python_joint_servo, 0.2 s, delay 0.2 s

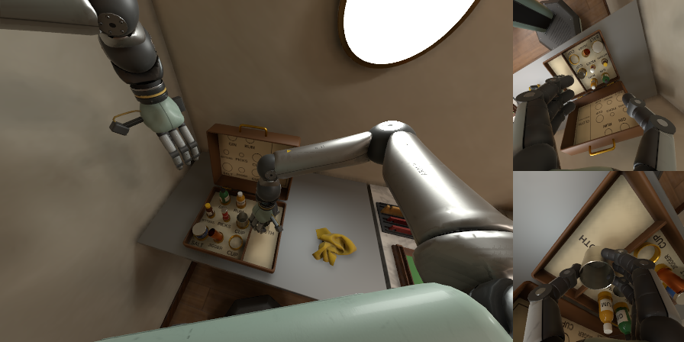R joints 84 25 -109 108 -70 -11 57, 430 -82 109, -1 3 -100, -43 90 3, 43, tips 0 -33 144, 23 13 146, 0 28 147, -23 19 147. L joints 141 26 -123 104 -72 41 18, 504 150 458, 0 0 -100, 81 59 0, 73, tips 0 46 145, 23 -44 146, 0 -45 147, -23 -44 146. Torso joints 860. Base. Head -8 48. Camera 134 -11 765, 66 -9 -75, -14 -99 0
right.servo_j([1.473, 0.433, -1.895, 1.892, -1.224, -0.188, 0.996])
right.gripper.move(0.043)
right.move_thumb(0.000, -0.033, 0.144)
right.move_index(0.023, 0.013, 0.146)
right.move_middle(0.000, 0.028, 0.147)
right.move_ring(-0.023, 0.019, 0.147)
left.servo_j([2.455, 0.453, -2.142, 1.822, -1.252, 0.714, 0.315])
left.gripper.move(0.073)
left.move_thumb(0.000, 0.046, 0.145)
left.move_index(0.023, -0.044, 0.146)
left.move_middle(0.000, -0.045, 0.147)
left.move_ring(-0.023, -0.044, 0.146)
torso.move(0.860)
base.move(0.000, 0.000, 0.000)
head.move(-0.136, 0.838)

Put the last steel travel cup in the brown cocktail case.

right.servo_j([1.449, 0.179, -1.873, 1.798, -1.247, -0.181, 1.074])
right.gripper.move(0.029)
right.move_thumb(0.000, -0.010, 0.137)
right.move_index(0.023, 0.003, 0.142)
right.move_middle(0.000, 0.014, 0.143)
right.move_ring(-0.023, 0.006, 0.142)
left.servo_j([2.455, 0.453, -2.141, 1.822, -1.253, 0.715, 0.315])
left.move_index(0.023, -0.045, 0.146)
left.move_middle(0.000, -0.045, 0.146)
